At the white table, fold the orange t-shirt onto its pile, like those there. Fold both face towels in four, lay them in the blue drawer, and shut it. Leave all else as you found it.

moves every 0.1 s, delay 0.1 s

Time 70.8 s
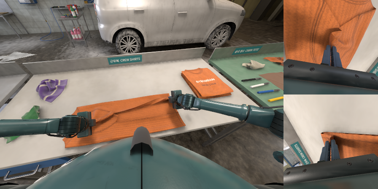C548 R546638363488572568513570429004e606569281 L425635314492589545484454587005e367551266 E500548

R500502499501500500500 L500506499501500500500
hold
hold
hold
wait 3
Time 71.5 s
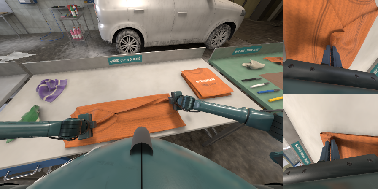C548 R547639362488571570512571430004e606572280 L426637313492588546484453587005e368552266 E500548

hold
R500500500500500500505 L500499500500500500505
R500499499500500500520 L500499499500500501520
L500499499
R501498499500500500537 L500498499500500500524
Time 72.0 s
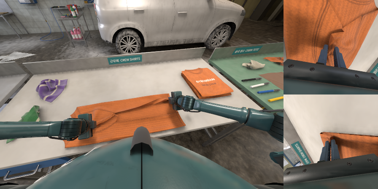C548 R547638362488571570513571430004e606571280 L426637313491588546484453587022e368552266 E500548

R501498499499500500500 L500498499499500499500
R500498499497500499535 L500498499498500499515
R500498500492500498500 L500498500495500499500
R500498500488500498523 L500498500492500499507e501491506
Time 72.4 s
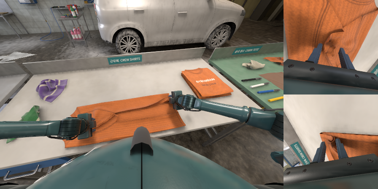C548 R547638361488573567513568428034e607570280 L426636312492589544484455588048e367552266 E500548

R500498500487500498500 L500498501491500499500
R500498500486500497510 L501498501491500499507
R500498501486500497500 L501498501491500498500
R499497501486499497506 L501498502491500498506
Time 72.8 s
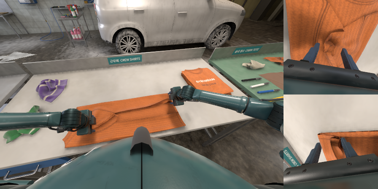C548 R547637362491586551515552416057e604565286 L426635313494595532483467593062e368548268 E500548

R500498501486500497500 L501498502491500498500
R500498502486500498505 L501498502491500498506
R499499502487500498500 L501499502492500499500
R499499501487500497500 L501500502491500499500
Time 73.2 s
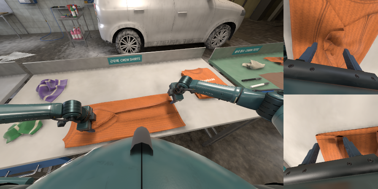C548 R547636362494595532517533407068e599562292 L426635314497598519482481596075e369547270 E500548

R499501502487500497500 L500501502490500498500
R500503502486500497500 L500503503490500498500
R500505502486500497500 L501505503489500498500
R499506503487500497503 L502506503489500498503
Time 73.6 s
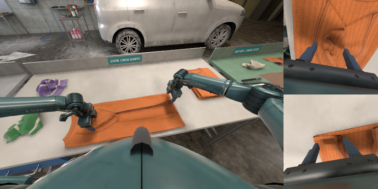C548 R546637363498599512518512402068e592561298 L426635315499600505482495598075e371546274 E500548

R499506502487500498500 L501506502489500498500
R500505500487500498500 L501505500490500498500
R500503497490500498500 L503503498492500498500
R501501494493500498500 L504501495495500499500
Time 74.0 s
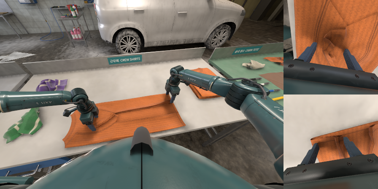C548 R546639363501600492518492402071e580562304 L427638315502599489482512598078e374547279 E500548

R503500490495500499500 L506499490497500500500
R503500486497500499500 L508499484498500500497
R504500482497500499500 L508500481
R504500482497500499497 L508500480499500500500
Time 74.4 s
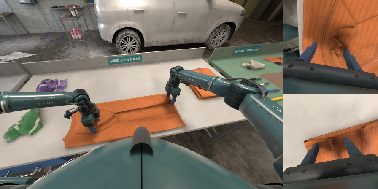C548 R547639358503599486518485403071e579562304 L430638310503599484482516597075e375548280 E500548

R503501483 L508500481e498498498
R503501484499500500500 L507500482499500500500
R503500486 L506499484
R502500486 L506500483499500499497
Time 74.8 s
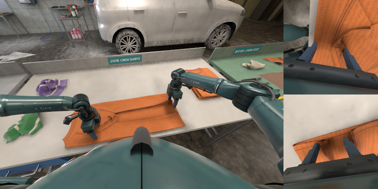C548 R548639351503599483518483403068e585562301 L433637302503599483482517597075e374548279 E500548

R502500486 L505500483
R503500486499500500496 L505500483500500500496
R503500487 L505500484
R502499488 L505500486500500500496
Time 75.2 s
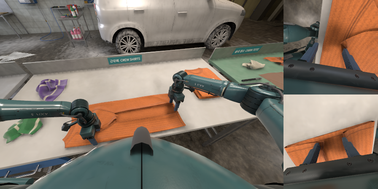C548 R549639345503598483518483403064e590562298 L436637295503598483483517597069e373548277 E500548

R502496489 L504497488
R502492489500500500496 L503493488500500500497
R502488491 L503491490
R502487492 L503490492
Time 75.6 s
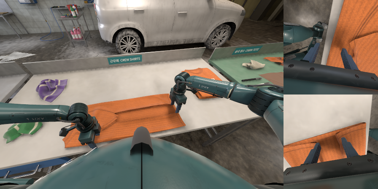C548 R550637340503598483518483403060e595561296 L437635289503598483483517597062e372548275 E500548

R501488494 L502491494
R500491496 L501493496
R500495498 L500496498
L500499499500500500497
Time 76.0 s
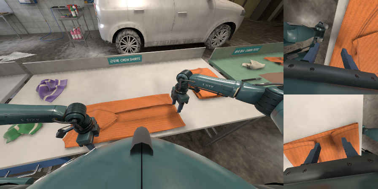C548 R550632338503598483518483403060e598559294 L438632287503599483483517597062e371547274 E500548

hold
R500500500
hold
hold
R498499498501503500500 L501498507501503500500
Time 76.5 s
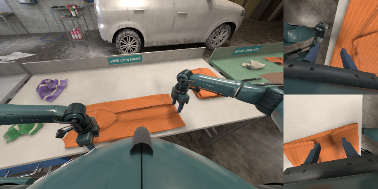C548 R551632338503598483518483403060e598559294 L438632287503599483483517597059e371547274 E500548

R495498496502506500497 L501496515501506500500
R492496494502509500500 L501494522502509500500e507493512
R491495493503511500496 L502493527503511500497
R489495491503513500500 L504492531504513499500
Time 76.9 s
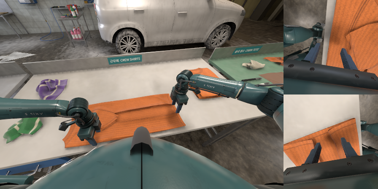C548 R548630336502599486508485401056e599559294 L438630294502599485493515599059e372546277 E500548

R487495490504514500500 L506491534504514499500
R486495490504515499500 L507491535505515500500
R487496490504515499496 L509493534505515500496
R487496490504515500500 L511494532504514499500
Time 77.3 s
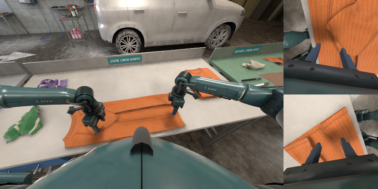C548 R542628332500600492486492401052e600559292 L441626308500600491514508599053e377544283 E500548

R486496489504515500500 L512495531504514499500
R485497489504515500500 L512496530505515499500
R485499489504515500500 L513498529505515499497e515496515
R485500488502515500500 L515499527503515500500
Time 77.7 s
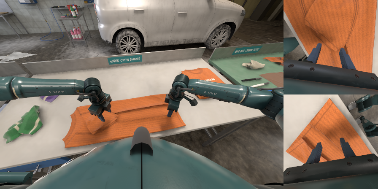C548 R536627327500600498464498407052e601560292 L446625322500600498535502593049e383543290 E500548

R485500487501515500497 L516499526501515500500
R485500488500515500500 L518500525501515500500
R484500488500515500500 L519500524501515500500
R484500487500516500500 L521501524500516500500
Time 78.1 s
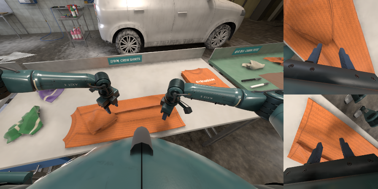C548 R530627322500600500444500417049e598562293 L454625333500600500556500583049e391543297 E500548

R484500486500516500500 L523501524500516500500
R484501486499515500500e490504506 L525501524500515500500
R483501486499515500500 L527501523500515500497
R483500487500515500500 L528502523500515500497
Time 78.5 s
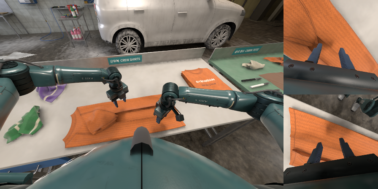C548 R523627316500600500427500432049e594565295 L464625343500600499574501568049e403545304 E500548

R482500486500516500497 L529502523501515500500
R482501485500516500500 L531503521501516500500
R482502486500515500500 L532504520500515500500
R483502487500514501500 L530504518500514500500
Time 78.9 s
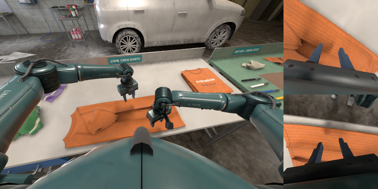C548 R515628310500600500413500451046e589568297 L477626353500600499587500549046e418547310 E500548

R485502488500512500500 L528504516501512500500
R487501490500510500500 L523504512501510499500
R490501492500507500500 L518503509500508499500
R495501496500504500500 L509502505500504500500
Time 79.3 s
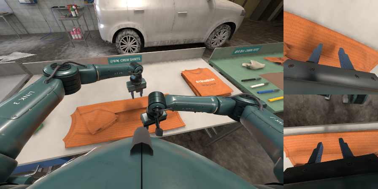C548 R508628305500600500406500467046e583572298 L488628359500600500594500533046e433551312 E500548

hold
hold
L500500500
hold
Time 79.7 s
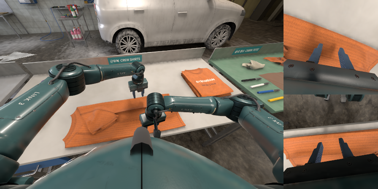C548 R508628305500600500405500469046e582573298 L490628360500600500595500531046e436551312 E500548

B502496497
B506489493
R501500500 B510482487
B513475483
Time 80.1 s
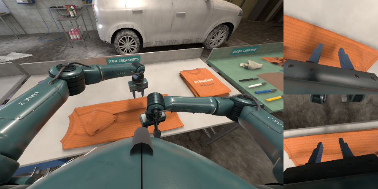C548 R508628305500600500405500469046e581573298 L490628360500600500595500531046e435552311 E500548

B515470480
B516468478
B517468478
B516469479
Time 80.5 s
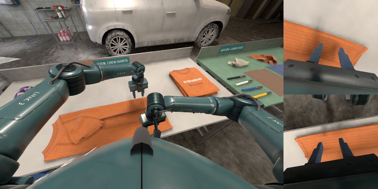C548 R508628305500600500405500469046e579573298 L490628360500600500595500531046e434551310 E500548

B514472481
B511477484
B509484488
B505491494
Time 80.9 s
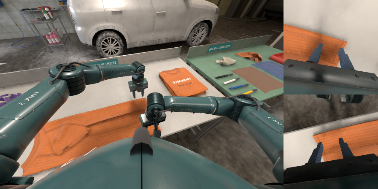C548 R507628305500600500405500469046e580573298 L490628360500600500595500531046e435551311 E500548

hold
hold
hold
hold
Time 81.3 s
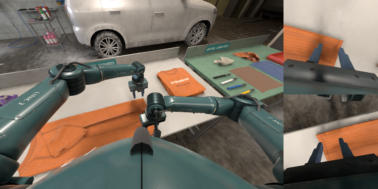C548 R508628305500600500405500469046e582573298 L490628360500600500595500531046e437551312 E500548

hold
hold
hold
R502506501 L501506500
R504512502 L502511500
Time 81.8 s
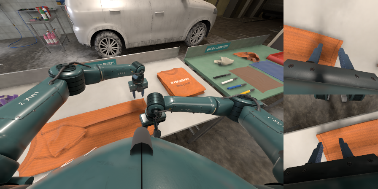C548 R508628305500600500405500469046e582573298 L490628360500600500595500531046e436551312 E500548

R504514502 L502514500
R504513501 L502513500
R504513501 L502514500
R504512502 L501512501
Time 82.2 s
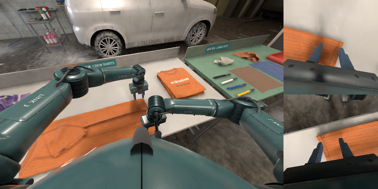C548 R509634305500600500405500469046e583575296 L491634360500600500595500531046e439555311 E500548

R502508502 L501508500
hold
hold
hold
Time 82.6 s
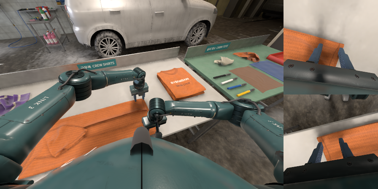C548 R510637306500600500405500469046e584576295 L491637360500600500595500531046e440557311 E500548

hold
R500504500 L500504500
R500509500 L500508500
R500512500 L500511500
R500511500 L500510500
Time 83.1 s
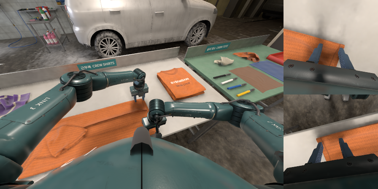C548 R510640306500600500405500469046e584576295 L491639360500600500595500531046e441558310 E500548

R500509500 L500509500
R500507500 L500507500
R500504500 L500504500
R500503500 L500503500
